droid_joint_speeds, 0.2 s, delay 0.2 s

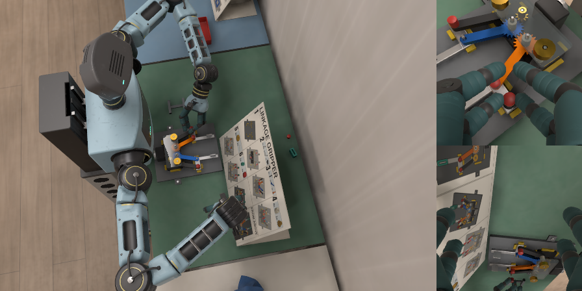R joints 73 100 -68 130 -70 86 21, 322 -323 146, -4 26 -96, -99 -17 0, 103, tips 19 -60 131, 19 59 131, -19 60 131, -19 -60 131. L joints 93 50 -114 129 -59 46 -159, 252 21 72, -41 -58 -70, -81 58 0, 6, tips 19 11 132, 19 -11 131, -19 -12 132, -19 13 132. Torso joints 661. Base. Camera 275 -578 1371, 5 36 -93, 98 -18 -2

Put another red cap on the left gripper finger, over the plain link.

[0.00, 0.00, 0.00, 0.00, 0.00, 0.00, 0.00, 0.07, 0.000, 0.000, 0.000, 0.000, 0.000, 0.000, 0.000, 0.000, 0.000, 0.000, 0.000, 0.000, -0.11, -0.02, 0.04, -0.13, 0.12, 0.07, -0.19, 0.95, 0.000, 0.000, 0.000, 0.000, 0.000, 0.000, 0.000, 0.000, 0.000, 0.000, 0.000, 0.000, 0.000, 0.000, 0.000, 0.00]
